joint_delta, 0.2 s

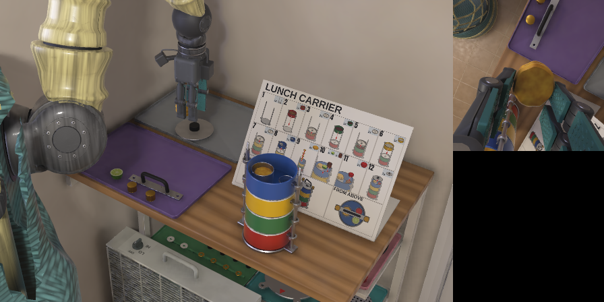R joints 161 11 -40 137 14 -22 71, 405 -501 1168, 2 1 -100, 82 -58 1, 41. Torso joints 814. Base. Camera -882 -269 1985, 79 -20 -59, -23 -97 2

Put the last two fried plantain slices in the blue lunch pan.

R526518411497483485483499 T501 B500500500
